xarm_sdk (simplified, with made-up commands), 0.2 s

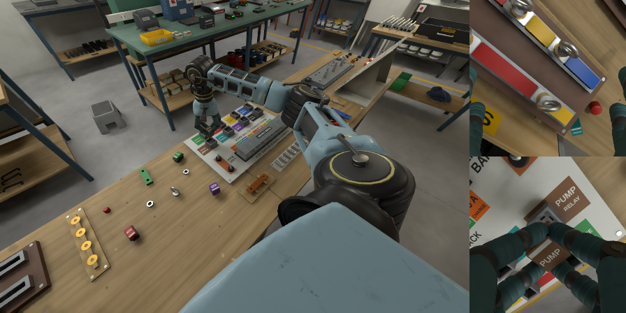R 538 -342 987, 0 1 -100, 67 74 1, 0, tips 19 -7 130, 19 8 130, -19 10 130, -19 -10 130. L 336 398 1083, 0 0 -100, 68 -73 0, 112, tips 19 66 131, 19 -66 131, -19 -66 131, -19 66 131. Base. Head -45 51. Camera 107 -54 1447, 45 -44 -78, -70 -71 0
right.set_servo_cartesian([538.3, -341.8, 986.5, 179.7, -0.3, 137.9])
right.set_gripper_position(0)
right.move_thumb(18.9, -6.8, 129.8)
right.move_index(18.6, 7.6, 130.0)
right.move_middle(-18.6, 9.8, 129.7)
right.move_ring(-18.6, -9.5, 129.8)
left.set_servo_cartesian([335.9, 397.6, 1083.3, -179.9, 0.1, 43.1])
left.set_gripper_position(850)
left.move_thumb(18.6, 66.1, 131.1)
left.move_index(18.6, -66.1, 131.0)
left.move_middle(-18.6, -66.1, 131.0)
left.move_ring(-18.6, 66.1, 131.0)
base.move(0.0, 0.0, 0.0)
head.move(-44.7, 50.8)

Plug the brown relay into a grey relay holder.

right.set_servo_cartesian([540.3, -345.8, 966.8, 179.8, 0.2, 135.5])
right.move_thumb(18.2, 5.4, 123.5)
right.move_index(18.6, -12.1, 119.4)
right.move_middle(-18.6, -8.5, 119.7)
right.move_ring(-18.6, 10.0, 119.3)
left.set_servo_cartesian([335.9, 397.9, 1083.2, -179.9, 0.2, 43.1])
left.move_ring(-18.6, 66.2, 131.0)
base.move(0.0, 0.1, 0.0)
